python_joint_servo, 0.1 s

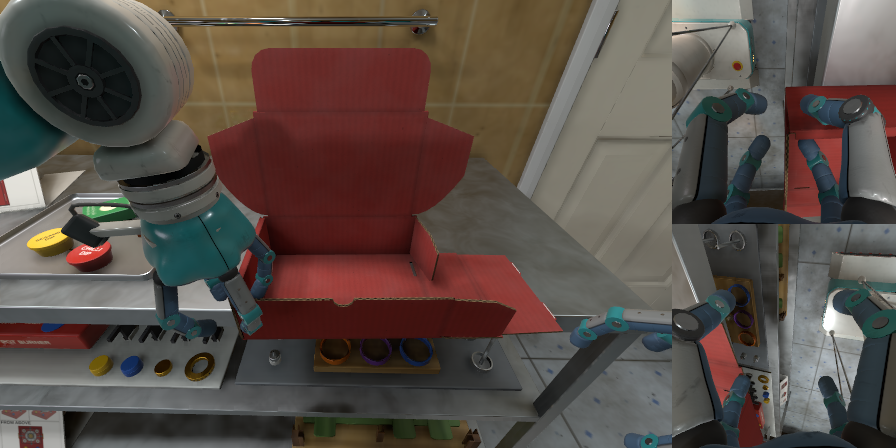R joints 26 74 -61 141 40 -68 -59, 287 -279 797, 25 13 -96, -70 71 -8, 100, tips 0 -57 123, 57 0 123, 0 57 123, -56 0 124. L joints 44 31 -55 117 53 -101 -56, 353 104 826, 5 -8 -100, 70 71 -2, 40, tips 0 27 123, 27 0 123, 0 -27 123, -27 0 123. Torso joints 445. Base. Head 0 34. Camera 165 0 1056, 82 0 -57, 0 -100 0
right.servo_j([0.449, 1.289, -1.060, 2.453, 0.699, -1.178, -1.033])
right.gripper.move(0.100)
right.move_thumb(0.000, -0.057, 0.123)
right.move_index(0.057, 0.000, 0.123)
right.move_middle(0.000, 0.057, 0.123)
right.move_ring(-0.056, 0.000, 0.124)
left.servo_j([0.768, 0.540, -0.961, 2.035, 0.928, -1.762, -0.985])
left.gripper.move(0.040)
left.move_thumb(0.000, 0.027, 0.123)
left.move_index(0.027, 0.000, 0.123)
left.move_middle(0.000, -0.027, 0.123)
left.move_ring(-0.027, 0.000, 0.123)
torso.move(0.445)
base.move(0.000, 0.000, 0.000)
head.move(-0.001, 0.600)

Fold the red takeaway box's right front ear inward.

right.servo_j([0.456, 1.279, -1.060, 2.448, 0.702, -1.185, -1.033])
right.move_ring(-0.056, 0.000, 0.123)
left.servo_j([0.887, 0.583, -1.001, 2.066, 1.048, -1.742, -0.899])
left.gripper.move(0.038)
left.move_thumb(0.000, 0.024, 0.123)
left.move_index(0.025, 0.000, 0.123)
left.move_middle(0.000, -0.024, 0.123)
left.move_ring(-0.024, 0.000, 0.123)
base.move(0.000, 0.000, 0.001)
